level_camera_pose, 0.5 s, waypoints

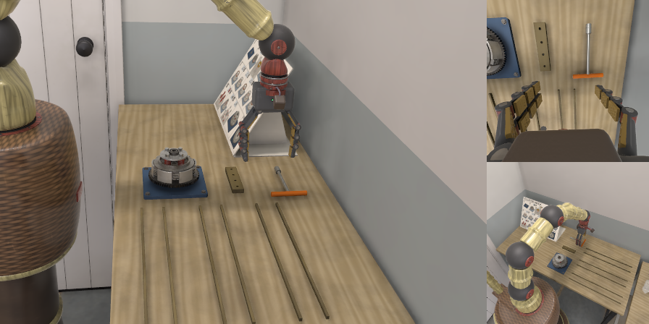R 98 601 1286, 1 100 1, 99 -1 17, 106. Base. Camera 1544, 3 44 90, 100 -6 0
R524650571501600501599499517106 B500500500

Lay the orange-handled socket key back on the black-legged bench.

R516645570499600500599501517106
